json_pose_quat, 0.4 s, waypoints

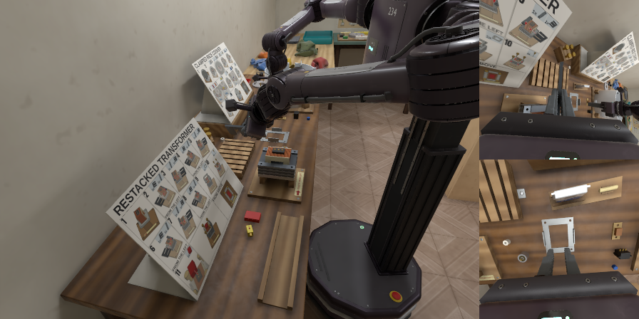R 381 -303 127, 0 0 -100, -27 -96 0, 21. L 514 45 241, 33 -68 -66, -20 -73 65, 6. Base. Camera 514 775 629, 3 -82 -57, -100 0 -6
{"right": {"position": [0.381, -0.303, 0.127], "rotation": [0.002, -0.991, 0.137, -0.001], "gripper": 0.021}, "left": {"position": [0.514, 0.045, 0.241], "rotation": [0.364, 0.911, -0.033, 0.192], "gripper": 0.006}, "base": [0.000, 0.000, 0.000]}

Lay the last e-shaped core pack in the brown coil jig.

{"left": {"position": [0.496, 0.127, 0.233], "rotation": [0.495, 0.854, 0.008, 0.161], "gripper": 0.000}}
